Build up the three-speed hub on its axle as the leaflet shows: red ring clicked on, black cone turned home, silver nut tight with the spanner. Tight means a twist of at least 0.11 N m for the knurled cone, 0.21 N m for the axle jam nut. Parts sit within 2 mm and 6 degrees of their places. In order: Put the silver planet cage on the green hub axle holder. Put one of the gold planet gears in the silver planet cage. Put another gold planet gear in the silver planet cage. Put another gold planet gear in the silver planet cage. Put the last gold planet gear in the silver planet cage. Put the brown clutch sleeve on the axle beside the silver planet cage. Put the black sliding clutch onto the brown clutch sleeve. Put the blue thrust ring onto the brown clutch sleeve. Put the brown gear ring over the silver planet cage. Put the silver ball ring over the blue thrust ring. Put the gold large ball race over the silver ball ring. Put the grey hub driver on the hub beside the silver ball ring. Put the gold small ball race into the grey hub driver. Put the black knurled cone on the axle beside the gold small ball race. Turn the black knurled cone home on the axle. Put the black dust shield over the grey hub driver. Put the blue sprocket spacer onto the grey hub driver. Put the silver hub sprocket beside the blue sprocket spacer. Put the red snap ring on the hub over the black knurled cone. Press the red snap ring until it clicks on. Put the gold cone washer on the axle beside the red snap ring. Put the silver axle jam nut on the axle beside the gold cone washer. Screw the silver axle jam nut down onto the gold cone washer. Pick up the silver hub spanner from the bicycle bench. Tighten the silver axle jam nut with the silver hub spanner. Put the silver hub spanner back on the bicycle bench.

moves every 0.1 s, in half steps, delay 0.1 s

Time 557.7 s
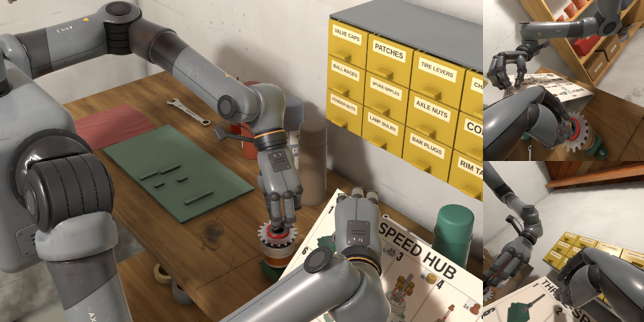C533 R540661451516556581509417556013t517532624i525561624m506561624r486561621e452684386 L510683479500600500476500597010t518467623i525440624m506440624r486457557e435615551

Lt500501500i500499500m500499500
L500498500501504501500t500501500
L499500501t499501499i500497500m500497500
Lt500501499m500497500
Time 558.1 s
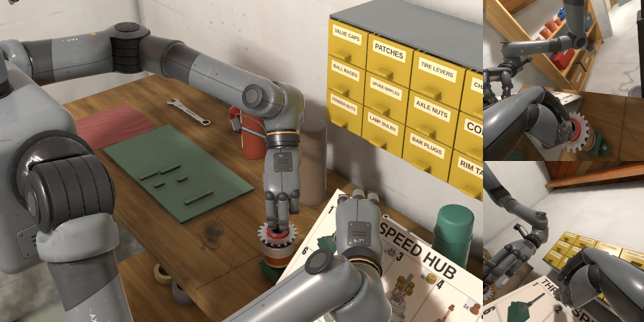C533 R541662450516556581509417556013t517532624i525561624m506561624r486561621e452684386 L510683478500600499501501600014t518469624i525440624m506439624r486457557e438621546

hold
Lt500501500i500499500
hold
hold
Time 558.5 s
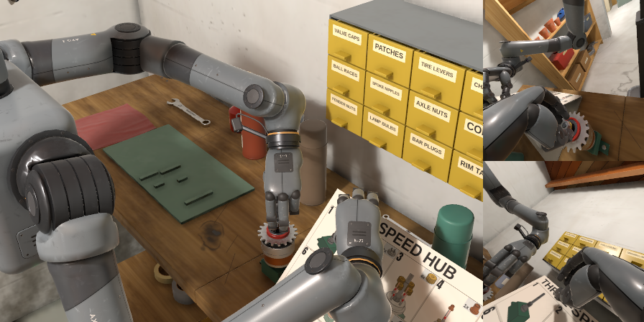C533 R541662450516556581509417555013t517532624i525561624m506561624r486561621e452684386 L510683478499600500501500600018t518471623i525437624m506436624r486457557e438621546

Li500499500r500501502
Li500498500m500499500r500502506
L501500501t499501500r500503507
Lr500502506
Lm500499501r500501505
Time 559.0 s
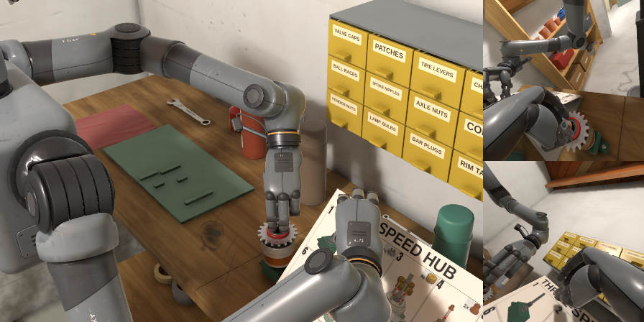C533 R541662450516556581509417556013t517532624i525561624m506561624r486561621e452684386 L510683479499600500501500600020t517471623i525435624m506435624r487460563e438621546

L499500501r500500503
hold
L500500500500498500500
L500500500500472500500
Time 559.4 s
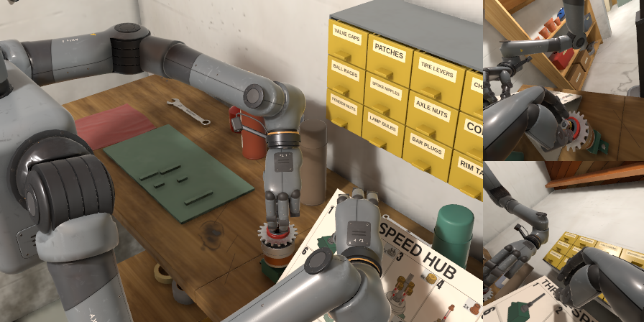C533 R541662450516556581509417556013t517532624i525561624m506561624r486561621e452684386 L510683479499600500501500600021t517472623i525435624m506434625r487460566e438621546

L500500500501430499500e473448541
L499498499500420497500e473404533
L496496499499440499500e487404507
L497498497497458500500e496414487
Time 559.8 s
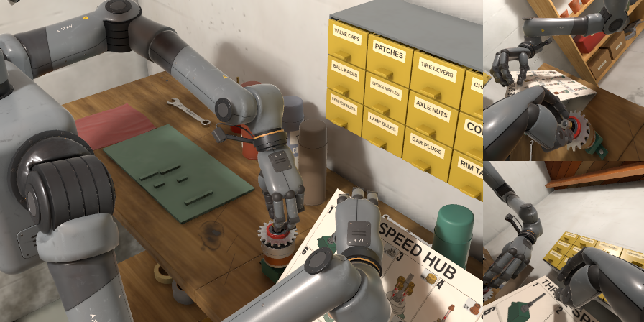C533 R540662450516556581509417556013t517532624i525561624m506561624r486561621e452684386 L510683479500600501458499591021t517472623i525435624m506434625r487460566e434610552

L500500497499464499500e501414473
L500502500500464500500
L501498501500464500500
L499498501499464499500e501440459
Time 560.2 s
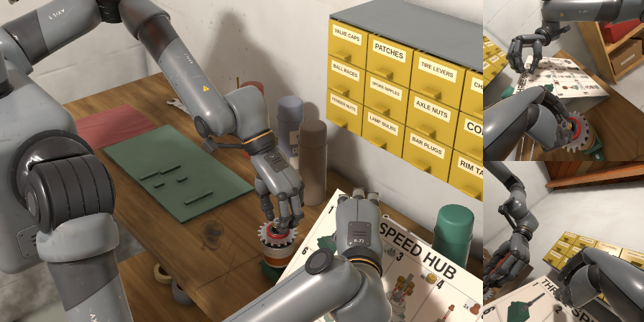C533 R541662450516556581509417555013t517532624i525561624m506561624r486561621e452684386 L510684479499600500434499575021t517472623i525435624m506434625r487460566e434592546

L496500499499466501500e497478489
L494502497499466501500
L500500500499464499500e493546541
L503500503499464499500
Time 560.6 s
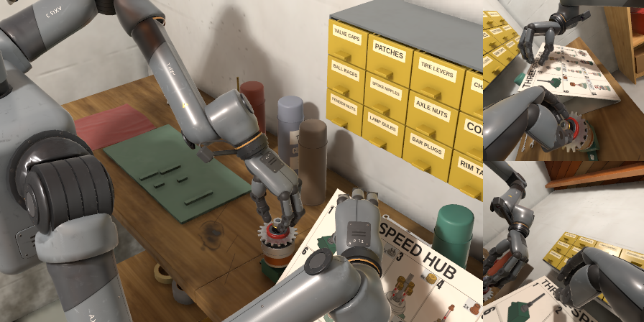C533 R541662450516556581509417555013t517532624i525561624m506561624r486561621e452684386 L509684478499600500417499555021t517472623i525435624m506434625r487460566e433587544

L501500501500466500500
L500500497500462500500
L501498496500434500500
L500500497500406500500e527526473
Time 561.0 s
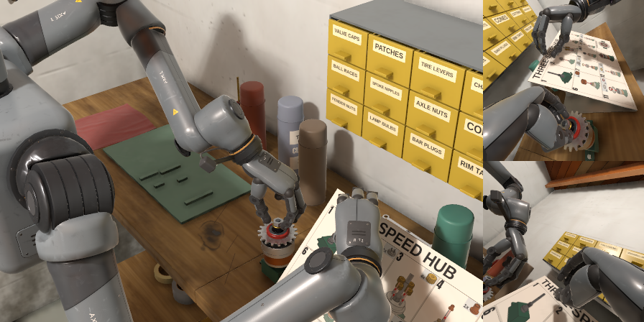C533 R541662450516556581509417556013t517532624i525561624m506561624r486561621e452684386 L510683479499600500404499527021t517472623i525435624m506434625r487460566e433594548

L501500499499394499500
L501500499501390499500e544514433
L501500499503390500500
L503500497501390501500e542524415
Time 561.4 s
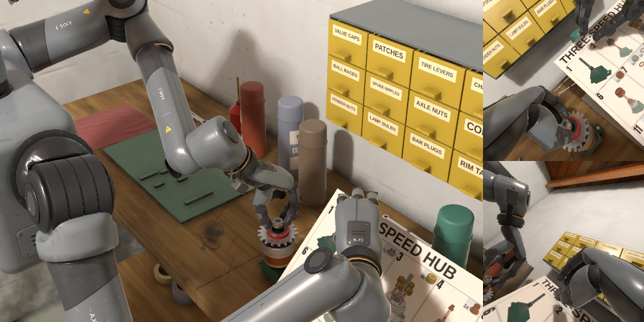C533 R541662450516556581509417556013t517532624i525561624m506561624r486561621e452684386 L510683479500600499414500449021t517472623i525435624m506434625r487460566e440600540

L500502497500390500500
L499500499501398501500
L497500500501438501500
L497500500501478501500
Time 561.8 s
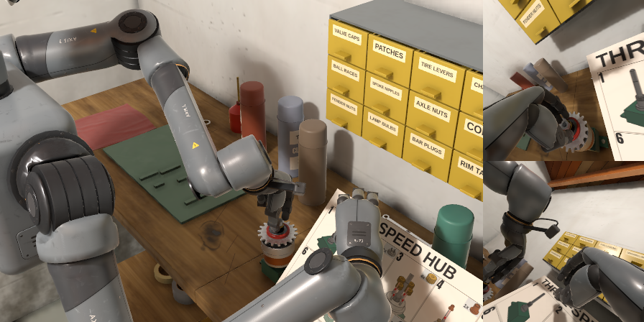C533 R541662450516556581509417556013t517532624i525561624m506561624r486561621e452684386 L510683478501600499473500404021t517472623i525435624m506434625r487460566e447607523

hold
Lt500498501i500501501m500503500
Lt500496501i500503501m500506500
Lt500496500i500504500
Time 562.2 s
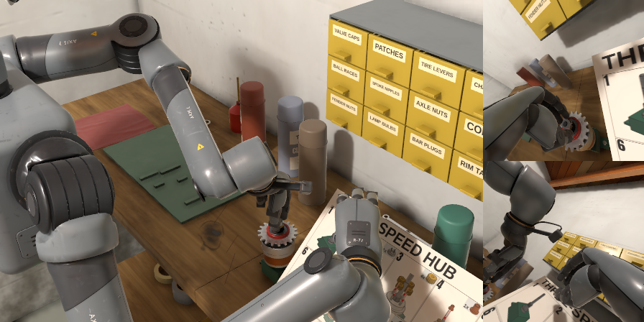C533 R541661450516556581509417556013t517532624i525561624m506561624r486561621e452684386 L510683478500600500477500403020t517471624i525435625m506436625r487460566e448608520

Lt500494500i499506500m500506500
Lt500494500i499506500m500506500
Lt500499500i500501500m500506500
Lt501496499i500503499m500502499
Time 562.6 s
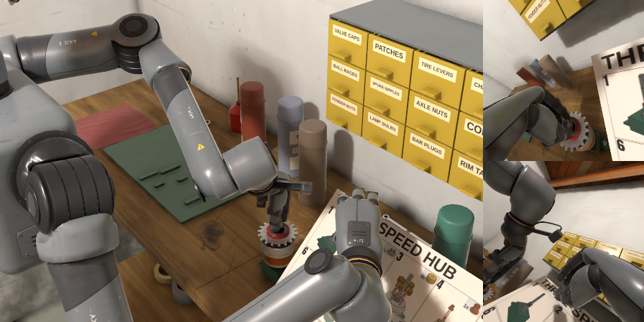C533 R541662450516556581509417556013t517532624i525561624m506561624r486561621e452684386 L510683478500600500477500403011t516468625i525439626m506442626r487460566e448608520

Lt501492497i500505498m500502498r500500498
Lt501489496i500506498m500503497r500500497
Lt501492497i500505498m500503498
L500500500500508500500r500500497
L500500500500546500500r500500497e490474530
L500500500500586500500t501492498
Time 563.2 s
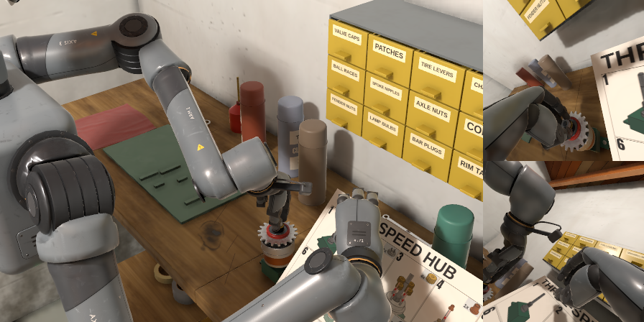C533 R541662450516556581509417555013t517532624i525561624m506561624r486561621e452684386 L510683478500600500474500403010t516467623i525439625m506442625r487460563e448608521

L500498500500606500500i500506498r500500497
L499498499500610500500t501491498m500504498e462468581
L500498497500610500500t501490497i499508498r500499497
L500500497500610500500e455480571
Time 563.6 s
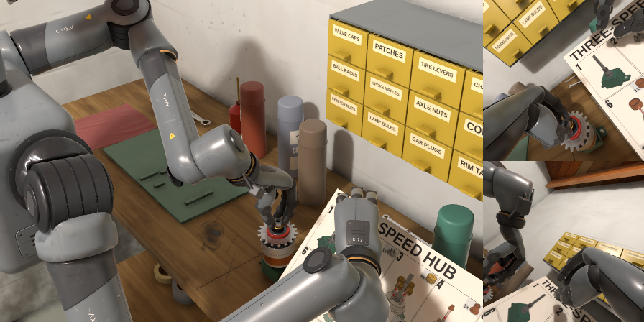C533 R540661451516556581509417556013t517532624i525561624m506561624r486561621e452684386 L510683479500600500416500445009t517466623i525438625m506444624r487460560e442600536

L497500497499608501500
L497500497499604501500r500499499e466480540
L497500497499578501500
L496498496499552501500
